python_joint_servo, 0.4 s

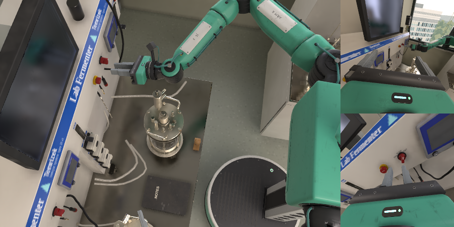R joints 82 47 -97 105 -3 -57 -59, 764 -216 547, 98 4 -19, -4 -91 -40, 26. L joints 33 46 3 109 -73 63 -35, 601 301 731, 51 -86 -7, -86 -50 -7, 110. Torso joints 893. Camera 462 312 1606, 7 -35 -93, -98 -19 0
right.servo_j([1.436, 0.814, -1.699, 1.837, -0.054, -0.988, -1.036])
right.gripper.move(0.026)
left.servo_j([0.581, 0.808, 0.050, 1.901, -1.279, 1.102, -0.610])
left.gripper.move(0.110)
torso.move(0.893)

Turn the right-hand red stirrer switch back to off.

right.servo_j([1.314, 0.834, -1.626, 1.817, -0.326, -1.015, -0.799])
